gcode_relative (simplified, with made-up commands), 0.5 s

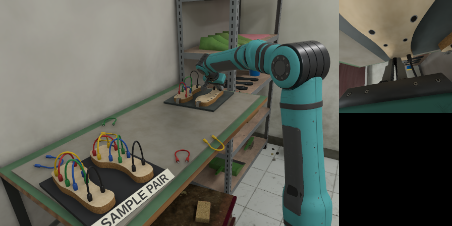R 610 -537 58, 0 -69 -73, 100 0 0, 10. Camera 47 670 490, 56 -73 -39, -81 -58 -6

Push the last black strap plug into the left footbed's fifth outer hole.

G91 G1 X0.4 Y1.7 Z3.7 A-0.4 B0.2 C-0.1 S22.0
